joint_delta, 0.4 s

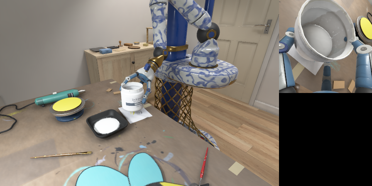R joints 128 41 27 141 -15 -46 65, 36 -474 80, 15 -79 -59, -97 -23 6, 92, tips 0 -74 149, 40 33 152, -29 23 154. Torso joints 505. Camera 572 -791 400, -74 49 -45, 57 82 -3

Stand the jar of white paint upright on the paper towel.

R496546480495487463480485t500527504i490483499m505484498
